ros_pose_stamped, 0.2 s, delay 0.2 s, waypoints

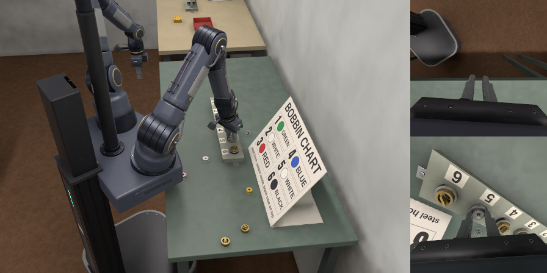R 468 -101 50, 25 4 -97, -16 99 0, 25. L 311 399 162, 0 0 -100, 58 82 0, 15. Base. Camera -406 -1085 1155, 45 61 -65, 80 -59 0
right_pose: {position: {x: 0.4679, y: -0.1007, z: 0.0502}, orientation: {x: -0.082, y: 0.988, z: 0.010, w: 0.129}}
right_gripper: {position: 0.0246}
left_pose: {position: {x: 0.3108, y: 0.3992, z: 0.1622}, orientation: {x: 0.304, y: 0.953, z: 0.001, w: 0.002}}
left_gripper: {position: 0.0150}
base: {forward: 0.0000, left: 0.0000, turn_left: 0.000}

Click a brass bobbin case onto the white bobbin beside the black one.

right_pose: {position: {x: 0.4679, y: -0.1007, z: 0.0562}, orientation: {x: -0.082, y: 0.988, z: 0.011, w: 0.129}}
right_gripper: {position: 0.0356}
left_pose: {position: {x: 0.3109, y: 0.3988, z: 0.1624}, orientation: {x: 0.306, y: 0.952, z: 0.000, w: 0.002}}
base: {forward: -0.0005, left: 0.0010, turn_left: -0.001}
